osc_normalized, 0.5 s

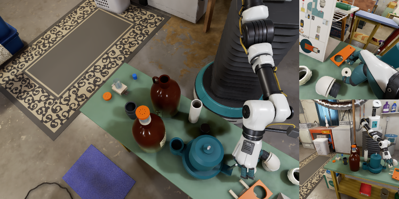R 755 -61 64, 16 38 -91, 92 -39 0, 48, tips 14 15 125, 23 78 125, 7 78 125, -10 40 66, -22 39 60. Base. Camera 923 -320 817, -44 -19 -88, -21 97 -11

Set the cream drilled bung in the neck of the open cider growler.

[-0.006, 0.001, -0.005, 0.000, 0.000, 0.000, 0.00, 0.000, 0.000, 0.000, 0.000, 0.000, 0.000, 0.000, 0.000, 0.000, 0.000, 0.000, 0.000, 0.000, 0.000, 0.000, 0.000, 0.000, 0.000]
